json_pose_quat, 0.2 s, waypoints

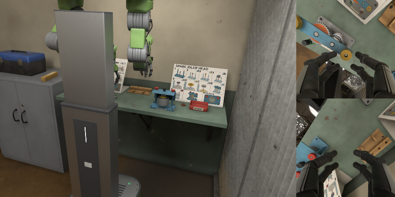R 494 -122 203, 0 0 -100, 72 69 0, 39, tips 18 -28 146, 18 28 146, -18 27 146, -18 -27 146. L 387 114 139, 0 0 -100, 55 -84 0, 45, tips 19 31 146, 18 -30 146, -18 -22 146, -18 21 147. Base. Camera -987 -561 626, 89 25 -37, 28 -96 4
{"right": {"position": [0.494, -0.122, 0.203], "rotation": [0.001, -0.393, -0.920, 0.001], "gripper": 0.039, "thumb": [0.018, -0.028, 0.146], "index": [0.018, 0.028, 0.146], "middle": [-0.018, 0.027, 0.146], "ring": [-0.018, -0.027, 0.146]}, "left": {"position": [0.387, 0.114, 0.139], "rotation": [0.000, -0.959, -0.284, -0.001], "gripper": 0.045, "thumb": [0.019, 0.031, 0.146], "index": [0.018, -0.030, 0.146], "middle": [-0.018, -0.022, 0.146], "ring": [-0.018, 0.021, 0.147]}, "base": [0.000, 0.000, 0.000]}

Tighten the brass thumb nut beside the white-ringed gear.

{"right": {"rotation": [0.000, -0.393, -0.920, 0.001], "thumb": [0.018, -0.027, 0.146], "index": [0.018, 0.027, 0.146]}, "left": {"gripper": 0.040, "thumb": [0.019, 0.027, 0.147], "index": [0.018, -0.028, 0.147], "middle": [-0.018, -0.025, 0.146], "ring": [-0.018, 0.026, 0.147]}}
